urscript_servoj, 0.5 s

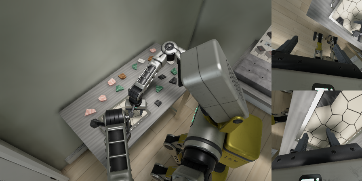R joints 92 19 -108 101 88 -73 -34, 399 -32 857, 0 1 -100, 91 42 1, 55. L joints -27 131 46 121 -54 81 -126, 340 218 1081, 0 0 -100, 0 -100 0, 110. Torso joints 395. Base. Camera 179 394 1766, 26 -51 -82, -89 -46 0
servoj([1.5977, 0.3370, -1.8765, 1.7563, 1.5367, -1.2667, -0.5863]) # right
rq_move(128) # right
servoj([-0.4791, 2.2784, 0.8049, 2.1154, -0.9426, 1.4127, -2.2054]) # left
rq_move(0) # left
set_torso([0.395])
set_base([0.000, 0.000, 0.0000])

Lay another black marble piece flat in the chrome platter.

servoj([1.6444, 0.7821, -1.9457, 1.9862, 1.4883, -1.2535, -0.0036]) # right
servoj([-0.4772, 2.2800, 0.8064, 2.1130, -0.9394, 1.4163, -2.2062]) # left
set_torso([0.393])
set_base([0.000, 0.000, 0.0004])
